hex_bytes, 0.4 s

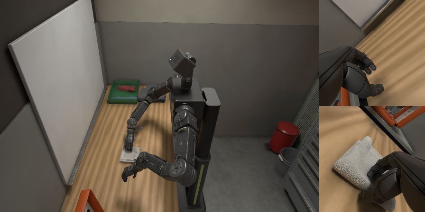R -186 1233 1127, -2 98 -18, -9 -18 -98, 27, tips 12 19 104, 18 59 106, 4 59 105, -11 59 102, -23 59 92. L -148 1091 774, 1 100 0, 100 -1 2, 30, tips 13 -18 104, 17 -61 105, 3 -61 105, -11 -61 102, -23 -62 92. Base. Camera 1254, 1 59 81, 100 -2 0

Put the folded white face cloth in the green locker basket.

7F782B80C800800800D9080285080A8027947FC8007BC8028007B88027FE7B28018008008008008008009E7800800800800800800800800800800800800800800800800800800
